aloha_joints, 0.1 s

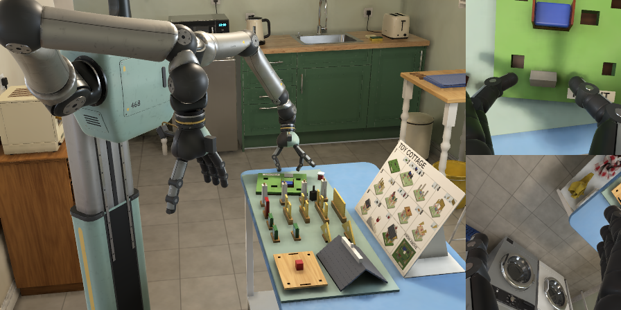R joints 138 40 -129 110 -73 31 62, 496 -253 1242, 0 0 -100, 0 100 0, 126, tips 0 -75 145, 23 74 147, 0 74 147, -23 74 147. L joints 66 92 -140 65 -1 47 120, 204 686 865, 25 -36 -90, -87 -49 -4, 58, tips 0 39 145, 23 -99 133, 0 -37 146, -23 -103 129. Torso joints 886. Base. Camera 1115 -978 1722, -54 75 -39, 82 57 -3
[1.145, 1.605, -2.441, 1.141, -0.024, 0.815, 2.089, 0.46, 0.000, 0.039, 0.145, 0.023, -0.099, 0.133, 0.000, -0.037, 0.146, -0.023, -0.103, 0.129, 2.410, 0.703, -2.258, 1.929, -1.278, 0.539, 1.088, 1.00, 0.000, -0.075, 0.145, 0.023, 0.074, 0.147, 0.000, 0.074, 0.147, -0.023, 0.074, 0.147, 0.886, 0.000, 0.000, 0.000]

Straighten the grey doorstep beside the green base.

[1.135, 1.589, -2.468, 1.127, 0.033, 0.818, 2.129, 0.45, 0.000, 0.037, 0.145, 0.023, -0.103, 0.129, 0.000, -0.035, 0.146, -0.023, -0.103, 0.130, 2.409, 0.703, -2.258, 1.928, -1.278, 0.539, 1.088, 1.00, 0.000, -0.075, 0.145, 0.023, 0.074, 0.147, 0.000, 0.074, 0.147, -0.023, 0.074, 0.147, 0.886, 0.000, 0.000, 0.000]
